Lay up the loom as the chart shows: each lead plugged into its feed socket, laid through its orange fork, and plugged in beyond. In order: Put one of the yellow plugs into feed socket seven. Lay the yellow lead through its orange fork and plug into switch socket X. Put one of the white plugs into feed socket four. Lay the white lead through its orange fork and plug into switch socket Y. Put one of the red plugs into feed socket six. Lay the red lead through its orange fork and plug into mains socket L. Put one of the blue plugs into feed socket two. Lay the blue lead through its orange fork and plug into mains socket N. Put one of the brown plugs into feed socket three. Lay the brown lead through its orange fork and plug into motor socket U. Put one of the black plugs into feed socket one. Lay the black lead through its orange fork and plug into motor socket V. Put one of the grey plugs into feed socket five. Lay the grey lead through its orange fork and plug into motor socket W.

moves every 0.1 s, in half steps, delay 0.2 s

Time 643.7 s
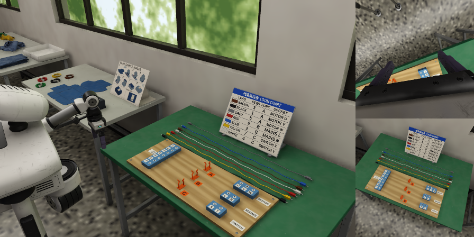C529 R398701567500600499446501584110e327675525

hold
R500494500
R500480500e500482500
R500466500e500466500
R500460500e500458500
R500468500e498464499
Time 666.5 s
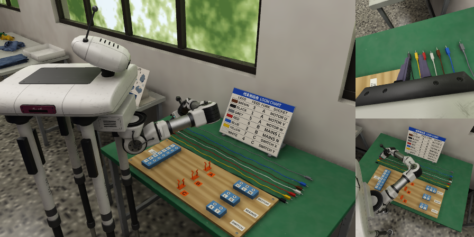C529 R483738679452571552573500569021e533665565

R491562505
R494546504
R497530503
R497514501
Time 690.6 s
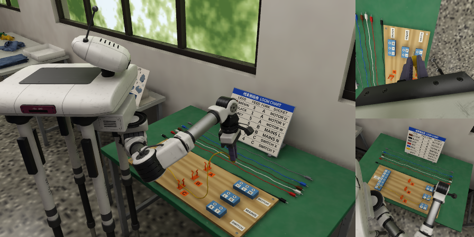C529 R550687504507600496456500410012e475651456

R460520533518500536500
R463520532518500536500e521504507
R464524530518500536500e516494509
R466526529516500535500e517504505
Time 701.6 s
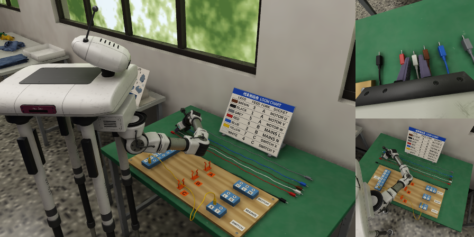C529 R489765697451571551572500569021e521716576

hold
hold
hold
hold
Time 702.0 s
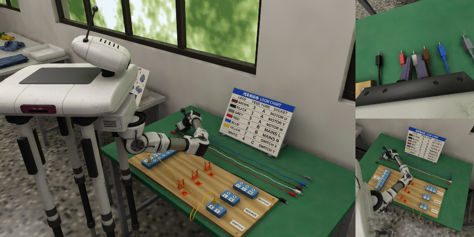C529 R489766697451571551572500569012e521717576

hold
R500486500
R501470498499500497500
R506452490491500490500
R511440479483498484500
R508438464474498478500
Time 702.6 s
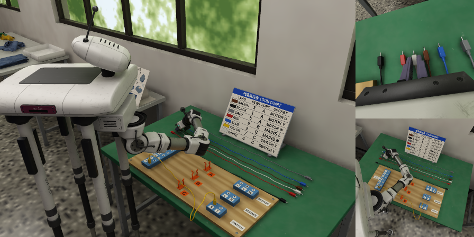C529 R489762696452572550573500569012e523712576

R501446451471500475500
R490454440470500472500
R484460430470500472500
R480464424468500472500e507434503
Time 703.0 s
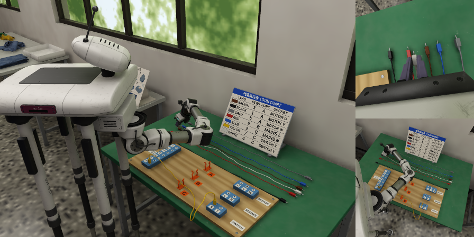C529 R491751690463585538572500569012e527700577

R478466424468500472500e503434508
R478464424470500472500
R477464421468500472500
R478460424468500472500
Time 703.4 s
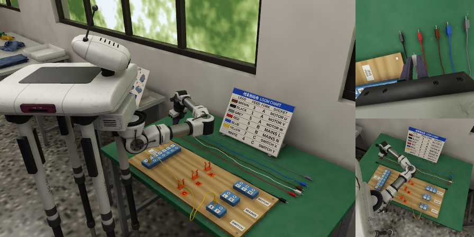C529 R487742673485597517572499569012e529681578

R475464425468500472500
R476468423470500474500
R478474422470500474500
R478484422468500474500
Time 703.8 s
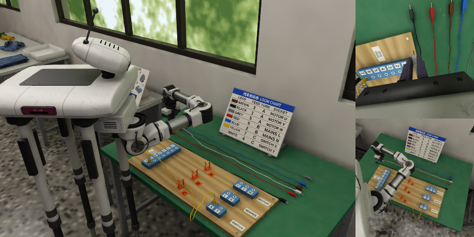C529 R483735659503600499573499569012e527671581

R476490423468500472500e471452533
R474500422468500472500e466448536
R476508423468500472500e462458538
R476518423468500474500e466488540
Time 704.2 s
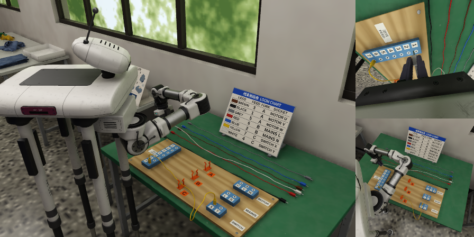C529 R479731643522595478572499569012e522661586

R477522425470500474500e460488544
R478532432473500476500e455486546
R482536445478500480500e461500542
R486544462486500488500
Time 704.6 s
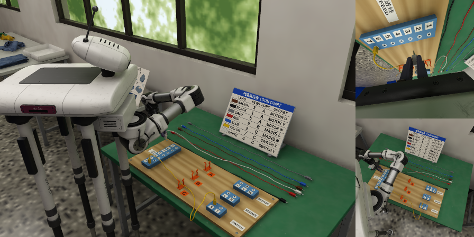C529 R474734627540582459572500569012e514655594

R492546477490500492500
R496538490
R499526497
R500512500
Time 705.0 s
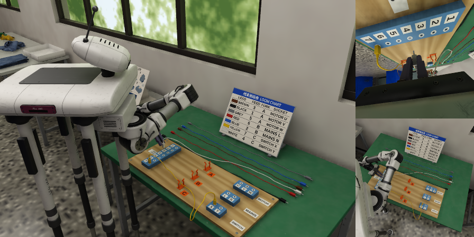C529 R471742618549571450572500570012e508658601

R500504500
hold
hold
R497506501
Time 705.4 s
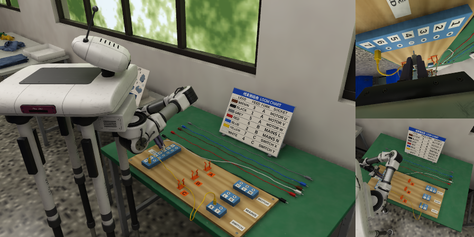C529 R471746617549571449572500570012e508660602

R497514503
R497522503
R497526501
R497528501
R499526502
